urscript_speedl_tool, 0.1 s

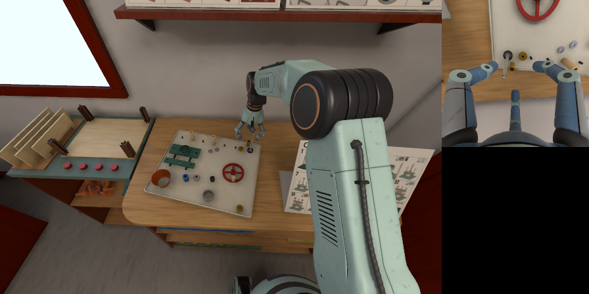R 126 564 540, -1 100 3, -79 -3 61, 68, tips 0 -42 147, 36 21 146, -36 21 147. Base. Camera 701, 0 77 63, 100 0 0

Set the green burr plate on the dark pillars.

speedl(in_tool([0.169, 0.202, 0.071, 0.00, 0.01, 0.08]), a=5)
rq_move(133)
set_thumb([0.000, 0.000, 0.000])
set_index([0.000, 0.000, 0.000])
set_middle([0.000, 0.000, 0.000])
set_base([0.000, 0.000, 0.00])
